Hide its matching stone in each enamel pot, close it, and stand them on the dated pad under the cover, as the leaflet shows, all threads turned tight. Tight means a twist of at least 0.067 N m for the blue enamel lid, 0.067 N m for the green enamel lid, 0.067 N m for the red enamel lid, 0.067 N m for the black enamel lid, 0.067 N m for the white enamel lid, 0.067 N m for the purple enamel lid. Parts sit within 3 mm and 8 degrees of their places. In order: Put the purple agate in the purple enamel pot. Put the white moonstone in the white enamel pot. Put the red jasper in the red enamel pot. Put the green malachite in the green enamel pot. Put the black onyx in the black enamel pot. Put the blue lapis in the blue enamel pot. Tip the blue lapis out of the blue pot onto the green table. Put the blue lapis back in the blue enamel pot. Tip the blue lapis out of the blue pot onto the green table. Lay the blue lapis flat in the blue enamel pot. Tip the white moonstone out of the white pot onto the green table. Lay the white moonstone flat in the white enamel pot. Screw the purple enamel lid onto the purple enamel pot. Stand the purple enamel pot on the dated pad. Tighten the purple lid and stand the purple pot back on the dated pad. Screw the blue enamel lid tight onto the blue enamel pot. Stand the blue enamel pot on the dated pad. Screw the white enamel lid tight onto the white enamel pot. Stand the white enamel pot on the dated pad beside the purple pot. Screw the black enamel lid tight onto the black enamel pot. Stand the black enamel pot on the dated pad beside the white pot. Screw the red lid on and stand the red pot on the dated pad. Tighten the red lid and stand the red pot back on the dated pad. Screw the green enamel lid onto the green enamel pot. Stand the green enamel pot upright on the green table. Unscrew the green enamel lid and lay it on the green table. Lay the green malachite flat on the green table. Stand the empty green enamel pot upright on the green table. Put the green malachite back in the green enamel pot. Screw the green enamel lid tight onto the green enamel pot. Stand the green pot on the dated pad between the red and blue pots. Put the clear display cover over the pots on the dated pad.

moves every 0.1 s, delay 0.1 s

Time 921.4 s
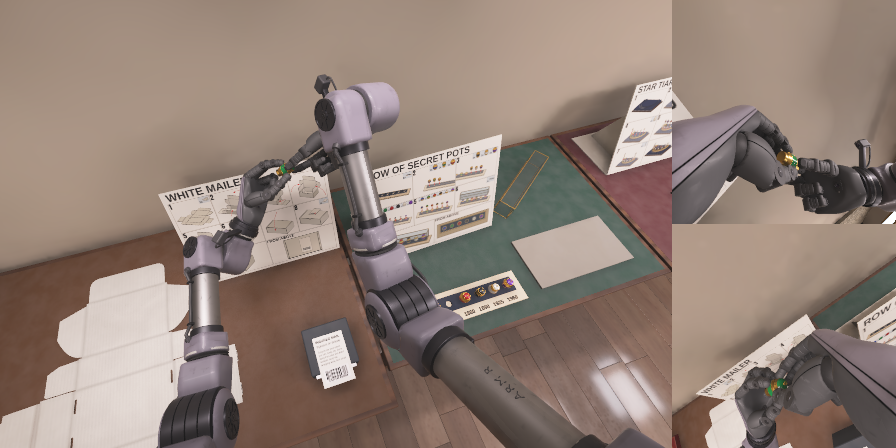C560 R475622359417549474523573564011t514534624i522561625m505561625r488543556l472540551e522618282 L469625357586457528538517409015t515468625i522438626m505439625r488457556l472460551e447635243 E483560

Lt500491497i500506498
Lt500492498m500502499r500500501
Lr500500502l500501501
R500500500499501499500 L500500500501500501500t500489497i499508498m500504498r500500501
R500500500496502499500 L500500500504499501500t500487496
R499500500493503498500 L500500500507497502500r500500499l500499499
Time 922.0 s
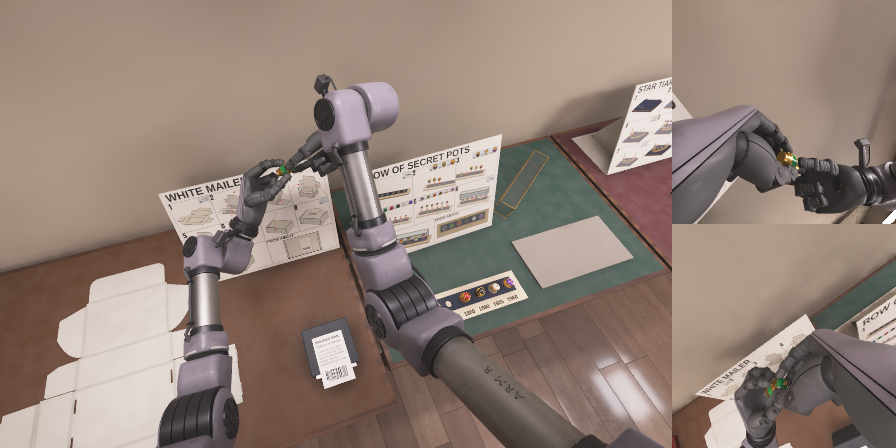C560 R475622359417549475524573563011t514534624i522561625m505560625r488543556l472540551e522617282 L469625357586457527538518409015t515468625i522438626m505439625r488457557l472461552e447634243 E483560

R500500501491504498500 L500500501509496502500i499509497
R500500500490505497500 L500500500510495503500
R500500501492504497500 L500499500509496502500t500490497i499509497m500502499
R500500500494503498500 L500499500506497502500t500492498i499508498m500501500
Lt501490497i499509497
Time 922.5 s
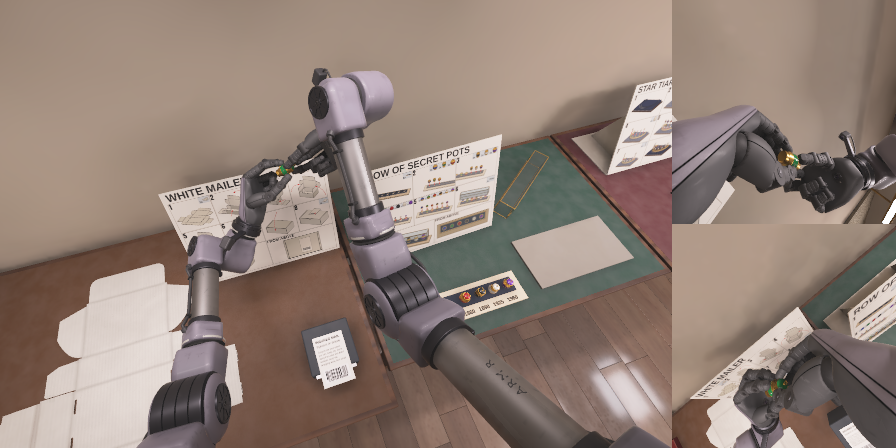C560 R475622359417549473531580551011t514534624i522560624m505560625r488543556l472540551e522613285 L469625357586456527543532416014t515468624i522437626m505440624r488457556l472460551e444630248 E483560

Rt506518494i500493498 Lt501488496i499510497m500503499
L501501500501500500500t501490497i499508497m500502499
Li499508498
L500500500500500500500t500488497i499509498m500503499
Rt502517494m500491496 Lt500486496i499510497m500504498
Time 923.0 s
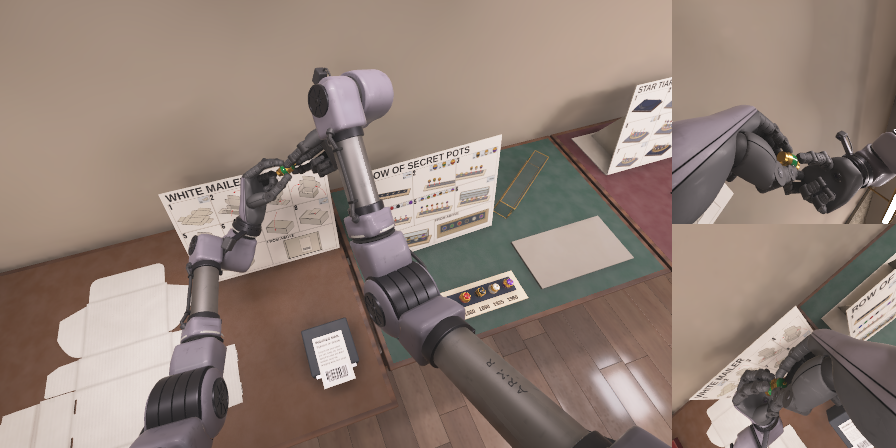C560 R475622359417549473532581549011t516535624i522561625m505560625r488543556l472540551e522613285 L469625357586456527544535417014t516468624i522437626m505440625r488457556l472460551e443628250 E483560

Lt500485495i499511496m500505498
hold
Rt503516494 Lt500489497i499508498m500504499
Lt500496500i500503500m500501500
Lt500501500i500499500m500499500
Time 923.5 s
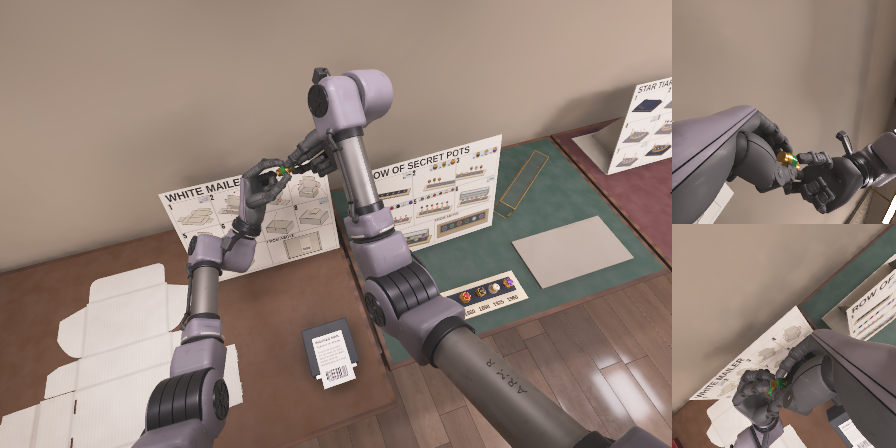C560 R475622359417549473532581549011t515535624i522561625m505560625r488543556l472540551e522613285 L469625357586456527544534417014t515468624i522437626m505440625r488457556l472460551e444629249 E483560

hold
Li500499500m500499500
Rt502518494i500491497m500490496 Lt500501500m500499500
Lt500503500i500498500m500497500
Lt500505500i500496499m500494500r500501503l500501502
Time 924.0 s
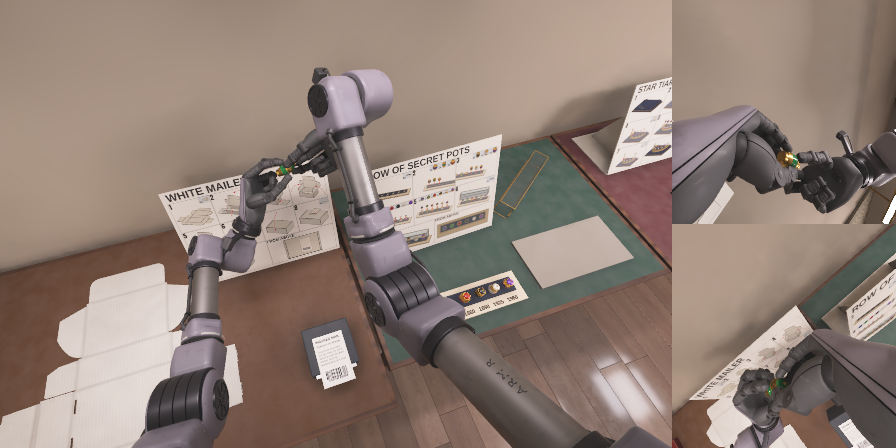C560 R475622359417549473532581549011t516535624i522561625m505560625r488543556l472540551e522613285 L469625357586456527544534417018t515470625i522435626m505438625r488457556l472460551e444629249 E483560

Lt500503500m500495500r500501505l500501504
Rt502516494m500491496 Li500499499m500498500r500501505l500501504
Li500501500r500501505l500501505
Rt501515495i500492497m500492496 Lr500501505
Ll500501503
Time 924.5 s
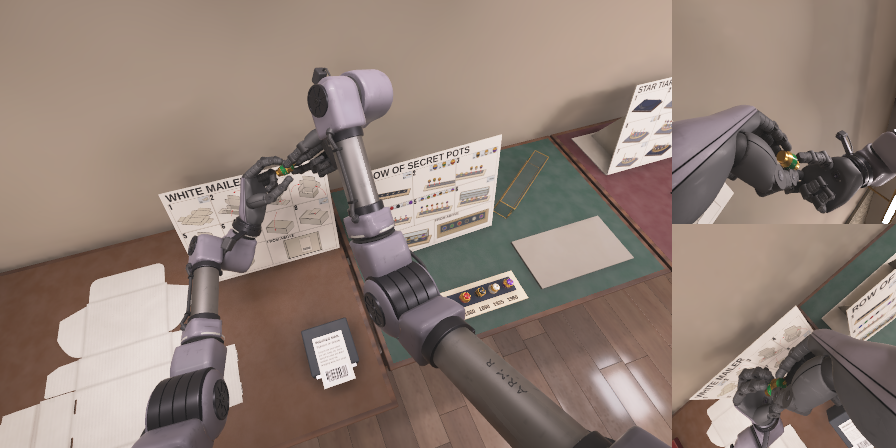C560 R475622359417549473532581549011t516535624i522561625m505560625r488543556l472540551e522613285 L469625357586456527544534417026t515473625i522432625m505433625r489459563l473461557e444629249 E483560

Ll500501502
Rt501516494m500491496
Rt501518494i500491497
R500500500503499501500 L500500500498501499500
R500500500506497502500 L500500500495502499500
